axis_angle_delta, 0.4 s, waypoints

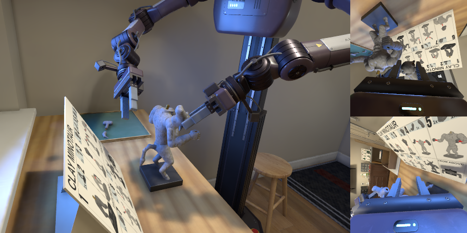R 579 -104 240, 51 62 -60, -2 -68 -73, 41. L 540 70 250, 52 -56 -65, 82 54 19, 39. Base. Camera 1006 368 474, -76 -55 -36, -61 79 8

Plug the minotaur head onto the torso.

right position: -2.9 -8.6 -4.1; rotation: -0.81 -0.32 0.49 14.8; gripper: 3.7
left position: -4.8 -0.1 1.9; rotation: 0.26 -0.05 -0.97 8.8; gripper: 3.0
base: 0.0 0.0 0.0
